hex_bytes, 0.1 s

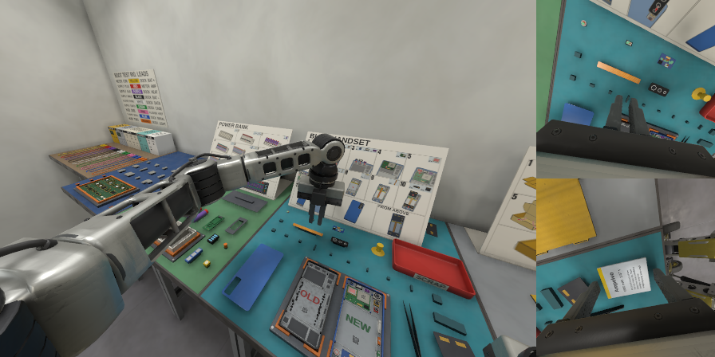R 287 400 55, 0 100 0, -55 0 -84, 93. L 136 337 402, 0 100 1, 93 0 -36, 13. Base. Camera 421, 0 46 89, 100 0 0

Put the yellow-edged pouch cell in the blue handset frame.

800800800800800800566800800800800800800E24800800800
